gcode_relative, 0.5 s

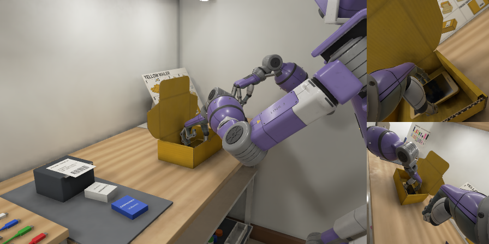R 471 -217 942, 13 11 -98, 76 63 17, 0, tips 13 40 124, 22 48 125, 4 50 125, -12 51 122. L 571 -12 812, -1 0 -100, -100 4 1, 63, tips 15 -8 125, 25 -85 125, 6 -86 125, -10 -43 56. Base. Camera 84 930 1214, 48 -83 -28, -86 -50 0

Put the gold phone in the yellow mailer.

T1 M100 (thumb) -0.7 -1.3 -0.6
T2 G91 G1 X0.2 Y0.0 Z-13.5 A0.0 B0.0 C0.0 S48.1
T2 M100 (thumb) -0.1 3.0 0.5
T2 M100 (index) 0.0 -1.0 -0.1
